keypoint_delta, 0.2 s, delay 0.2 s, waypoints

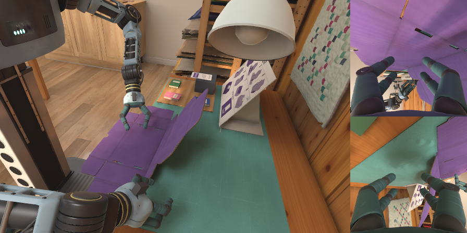R -19 453 272, 45 67 59, -72 -11 68, 50, tips 19 -33 131, 19 33 131, -19 33 131, -19 -33 131. L -118 496 600, 16 69 -70, 97 0 23, 55, tips 19 35 131, 19 -36 131, -19 -33 131, -19 33 131. Base. Camera 1246, 4 59 81, 100 -7 0

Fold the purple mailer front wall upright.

R459479511481524498443520498t500492500i500509500m500509500r500491500 L485499509490502500510502504t500496500i500505500m500501500r500498500 B500499500
